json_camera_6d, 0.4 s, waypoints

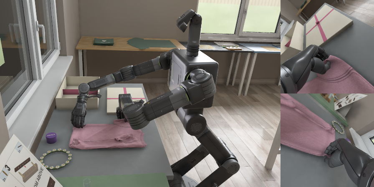R -357 194 1474, -6 95 32, -6 31 -95, 8, tips 16 40 120, 20 62 123, 4 66 124, -13 65 122, -28 67 110. L -96 175 1548, -4 92 38, 15 38 -91, 7, tips 17 -42 119, 21 -61 123, 4 -67 124, -13 -68 122, -28 -70 109. Base. Camera 812, 5 -91 -41
{"right": {"position": [-0.357, 0.194, 1.474], "rotation": [0.996, 0.078, -0.037, -0.060, 0.313, -0.948], "gripper": 0.008, "thumb": [0.016, 0.040, 0.120], "index": [0.020, 0.062, 0.123], "middle": [0.004, 0.066, 0.124], "ring": [-0.013, 0.065, 0.122], "little": [-0.028, 0.067, 0.110]}, "left": {"position": [-0.096, 0.175, 1.548], "rotation": [0.988, -0.018, 0.156, 0.151, 0.383, -0.911], "gripper": 0.007, "thumb": [0.017, -0.042, 0.119], "index": [0.021, -0.061, 0.123], "middle": [0.004, -0.067, 0.124], "ring": [-0.013, -0.068, 0.122], "little": [-0.028, -0.070, 0.109]}, "base": [0.000, 0.000, 0.000]}

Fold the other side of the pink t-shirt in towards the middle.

{"right": {"position": [-0.356, 0.197, 1.472], "rotation": [0.996, 0.078, -0.038, -0.060, 0.310, -0.949], "gripper": 0.000, "thumb": [0.018, 0.052, 0.117], "index": [0.020, 0.053, 0.121], "middle": [0.004, 0.060, 0.123], "ring": [-0.013, 0.060, 0.121], "little": [-0.027, 0.063, 0.110]}, "left": {"position": [-0.095, 0.178, 1.544], "rotation": [0.989, -0.016, 0.148, 0.142, 0.384, -0.912], "gripper": 0.000, "thumb": [0.017, -0.048, 0.118], "index": [0.020, -0.055, 0.121], "middle": [0.004, -0.060, 0.123], "ring": [-0.013, -0.062, 0.122], "little": [-0.028, -0.062, 0.109]}, "base": [0.000, 0.000, 0.000]}
